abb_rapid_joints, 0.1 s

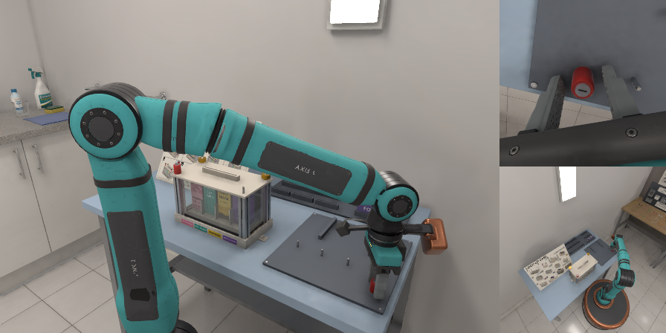R joints 65 -8 120 0 68 7, 267 -440 845, 0 0 -100, 95 32 0, 42. Base. Camera -402 -427 1377, 85 37 -37, 40 -92 -1
MoveAbsJ [64.9,-8.2,120.4,-0.1,67.8,6.7], vmax, fine, tool0;
g_MoveTo 41.8;
Set_base [0.0,0.0,0.0];

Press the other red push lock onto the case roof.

MoveAbsJ [64.8,-8.2,120.4,-0.1,67.8,6.7], vmax, fine, tool0;
g_MoveTo 3.3;
Set_base [0.1,0.1,0.0];
